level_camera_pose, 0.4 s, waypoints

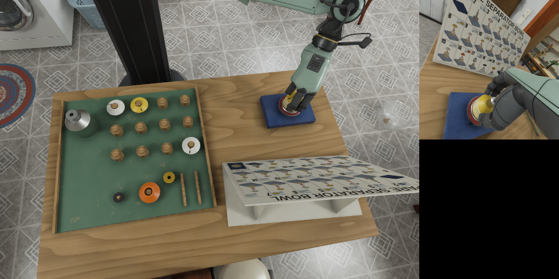R 318 610 376, 0 100 0, -43 0 -90, 48, tips 20 22 149, 32 88 150, 8 90 150, -13 52 67. Base. Camera 707, 6 94 35, 100 -6 0
R580653344500600500457500410048t500500500i500500500m500500500r500500500 B500500500

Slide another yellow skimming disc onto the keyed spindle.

R579653344500600500456500410050t500499500i500501500m500501500
